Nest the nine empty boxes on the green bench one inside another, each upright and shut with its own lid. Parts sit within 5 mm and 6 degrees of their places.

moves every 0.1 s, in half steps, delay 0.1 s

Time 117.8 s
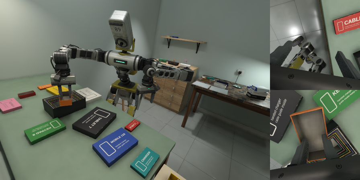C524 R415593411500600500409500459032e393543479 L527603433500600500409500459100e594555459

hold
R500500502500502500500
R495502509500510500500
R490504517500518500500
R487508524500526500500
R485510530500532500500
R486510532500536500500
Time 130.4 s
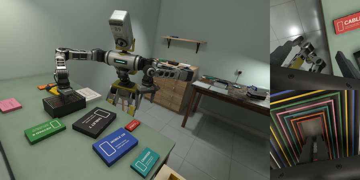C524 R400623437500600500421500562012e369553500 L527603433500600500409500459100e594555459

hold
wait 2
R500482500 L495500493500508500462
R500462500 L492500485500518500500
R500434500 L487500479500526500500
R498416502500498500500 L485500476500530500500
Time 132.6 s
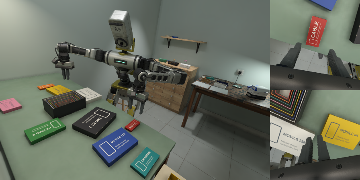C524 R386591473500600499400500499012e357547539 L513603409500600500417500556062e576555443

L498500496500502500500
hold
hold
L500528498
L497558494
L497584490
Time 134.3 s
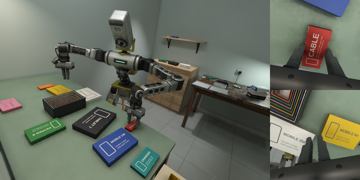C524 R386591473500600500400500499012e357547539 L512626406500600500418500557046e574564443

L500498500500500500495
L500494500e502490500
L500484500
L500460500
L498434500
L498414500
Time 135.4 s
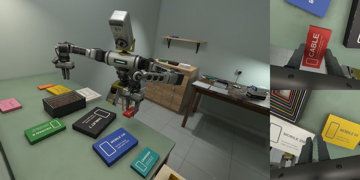C524 R386591473500600500400500499012e357547539 L503600407500600500415500553045e565554437

L402490504498486500500
L402492504500486500500
L402490502500486500500
L402490502498486500500
L402488504498486502500
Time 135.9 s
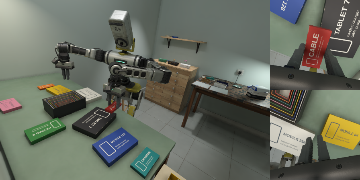C524 R386591473500600500400500499012e357547539 L479597408501600500409501542045e546552432

L402488504500486502500e407488501
L404490503500486500500e406484509
L406490503498488500500
L422492501498490500500
L442494501500492502500
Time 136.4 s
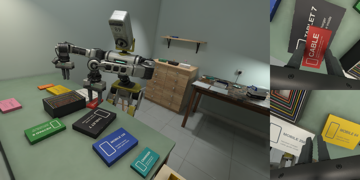C524 R386591473500600500400500499012e357547539 L451594409501600500404501529045e516549434

L470498502
hold
hold
B500500499
B500500491
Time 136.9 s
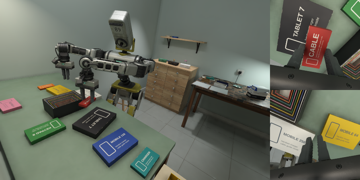C524 R386591473500600500400500499012e357547539 L445594409500600500404500527045e512549436

L500500500 B500500477
R498500502 L498500500 B500500461
B500500447
R498500502 L498500502 B500500437
L498500502 B500500431
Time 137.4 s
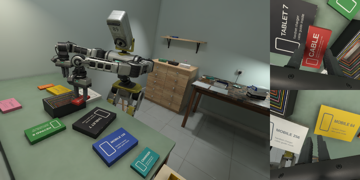C524 R380591484500600500400500510012e358547553 L432594414500600500407500537045e501549434

L498500502498500500500 B500500430
B500500434
B500500443
B500500454
L502500498 B500500469
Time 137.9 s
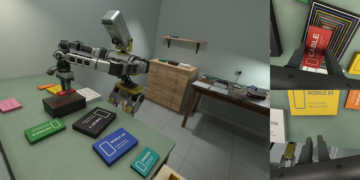C524 R370591514500600500406500535012e368547588 L402594434500600499420500560045e472549434

B500500485
R502500496 L502500496
hold
hold
hold
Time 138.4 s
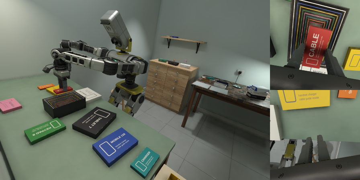C524 R370591519500600500408500539012e369547590 L398594437500600500422500563045e470549434

L500516500500500498509
L502534498500500496500
L502546498499500494509
L502546498501498494509
L502548500501498492509
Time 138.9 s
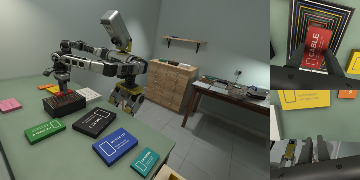C524 R370591519500600500408500539012e369547590 L399601436503600499422503563046e469553435

L502548498499500492509
L502544498499500494509
L502538498500500496500
L500526500500500496509
L498514500499500494500
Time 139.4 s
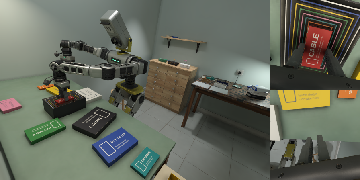C524 R370591519500600500408500539012e369547590 L399613436509600500422507562047e466558437

L498506500
L496504500500500498509
L498506498
L500508500
hold
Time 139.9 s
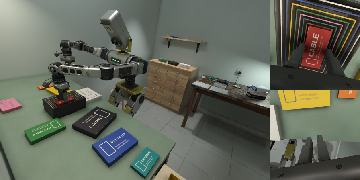C524 R370591519500600500408500539012e369547590 L398615436511599499422509562047e464559439

L502500500500500502500
L504500498503500506500
L504502498505498509500
L504504498505498511500
L504504500505500509500
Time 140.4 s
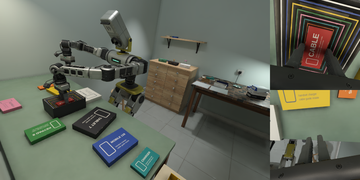C524 R370591519500600500408500539012e369547590 L399615435507600502421504562047e469560435

L502502502503500508500
L500502504498500504500
L500502502495500505500e511490491
Re500500500 L502502502495500505500e509492491
L502500500496500502500
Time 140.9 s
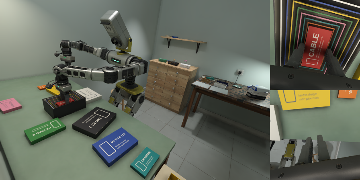C524 R370591519500600500408500539012e369548590 L400616436501600501421500562047e471560433

L500500500498500500510
L500502500500500500505
L500498500
L500492498
L500486500
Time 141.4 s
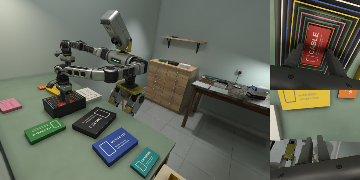C524 R370591519500600500408500539012e369547590 L400616436500600500422500562052e472560432

L500490500
L500496500
hold
hold
R477506495500504500540 L500482500
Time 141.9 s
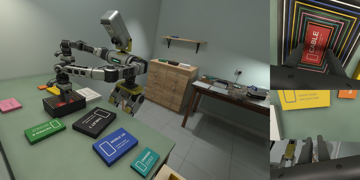C524 R370591519500600500408500539012e369547590 L400614436500600500421500562052e472559432

R450514488500510500540 L504462500
R425522481500514500540 L522444495500504500500
R413524476500516500523 L545440489500508500500
R406526475500518500500 L574454481500512500500
R404526475500518502500 L596474479500514500500e589484449
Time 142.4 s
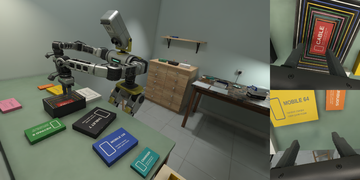C524 R353596515500600500413500549075e367548586 L406602434499600500424500565052e477554428

R402526475500518502500e490498453 L606484477500516498500
R407526477500518502500 L608486477500516498500
R421520479498516502500 L608486477502516498500
R442516485498512502500 L608486477502516498500
R469506492 L608486477502516498500
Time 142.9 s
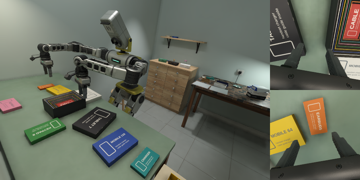C524 R328603509500600500422500562075e364549571 L437597427500600499435500576052e508552416

R490502497 L606486477500516500500
L608486477500516500500
R500500500 L606486475502516498500
L606486475502516498500
L602486478500516498500
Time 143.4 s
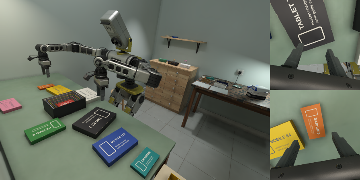C524 R327603508499600500422500563075e364549571 L466593420499600500447500585052e537553417

L586488482500514498500
L565492486500510498500
L535496492
L512500497500502500500
hold
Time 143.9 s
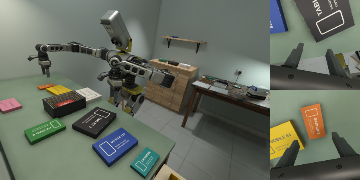C524 R327603508499600500422500563075e364549571 L480591417500600499454500589052e550554421

L498500500
R500504500
R498528496
R495556493
R493582493502500498500
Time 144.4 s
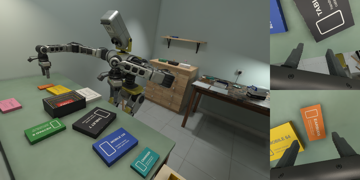C524 R327609508499600500422500563075e364552570 L480591417500600500454500589052e550554421

R493592493
R496580496e496526486
R500554498e502514496
R500526500
hold
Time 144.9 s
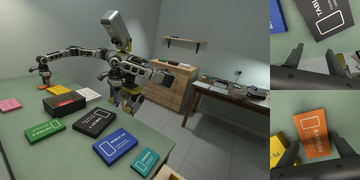C524 R326626507500600500422500563075e364558566 L480591417500600500454500589052e550554421

hold
hold
R500500500
R500500500500500500481
hold
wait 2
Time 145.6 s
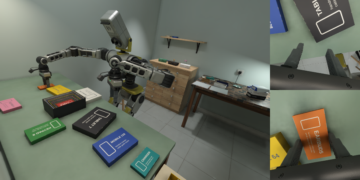C524 R326626507500600500422500563059e364558566 L480591417500600500454500589052e550554421

R500498500
R500492500500500500496
R500480500
R500450500
R500420500
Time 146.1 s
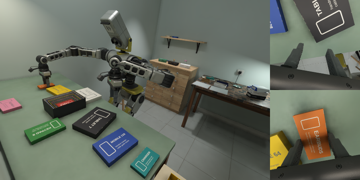C524 R326621507500600500422500563058e364556567 L480591417500600500454500589052e550554421

R507404493
R518406484e504460498
R542432461
R565464440
R578490428
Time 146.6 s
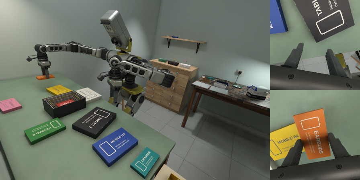C524 R334601499500600500422500563058e364548564 L480591417500600500454500589052e550554421

R580498428
R580502428e506490451
R582502426 Le498496500
R582502426
R582502426
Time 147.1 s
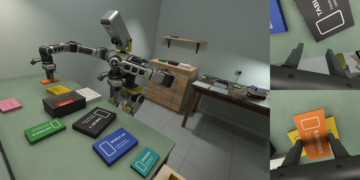C524 R355601479500600500422499563058e366546550 L480591417500600499454500589052e550553421

R580504426
R580502426
R580502428500498500500
R580502428
R580502426e542496427
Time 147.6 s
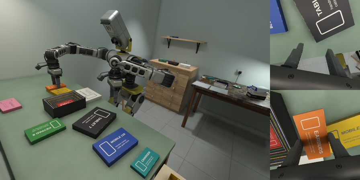C524 R377602459500600501422499562058e372547531 L480591417500600499454500589052e550553421

R580500426e548494428
R580500426e554498429
R578502430e558504431
R565502440e555506441
R549500454e545504458
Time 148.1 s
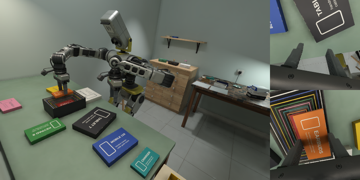C524 R397602440500600501422499562058e387547511 L480591417500600500454500589052e550554421

R525500475
R509500493
hold
hold
R498518498498498504509
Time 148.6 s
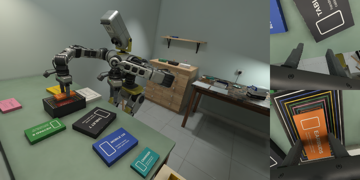C524 R400602437500600500422500562058e390547508 L480591417500600500454500589052e550554421

R498536498499498508500
R498544498499500510500
R500540498499500510509
R500526498499500508509
R500514500501500506509
